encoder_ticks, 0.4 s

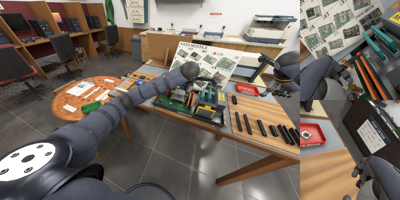R joints 98 24 -95 42 -119 84 -106, 747 -343 921, 0 1 -100, 56 -83 0, 25, tips 17 19 106, 16 75 108, 6 44 74, -10 40 66, -21 39 60. L joints 68 15 -53 92 32 -100 53, 619 44 889, 2 0 -100, -100 -2 -2, 10, tips 16 -29 124, 15 -64 126, 7 -45 66, -10 -41 60, -22 -41 54. Torso joints 544. Base. Camera 125 36 1262, 66 32 -68, 44 -90 0
3168,2323,970,2528,693,3006,843,25,17,19,106,16,75,108,6,44,74,-10,40,66,-21,39,60,2821,2214,1449,3095,2410,913,2646,10,16,-29,124,15,-64,126,7,-45,66,-10,-41,60,-22,-41,54,544,0,0,2048

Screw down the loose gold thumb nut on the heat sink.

3168,2323,970,2528,693,3005,842,25,17,19,106,16,75,108,6,44,74,-10,41,65,-21,39,60,2821,2213,1449,3095,2410,913,2646,0,17,-46,120,17,-47,121,7,-45,68,-10,-41,62,-22,-41,55,544,0,0,2048
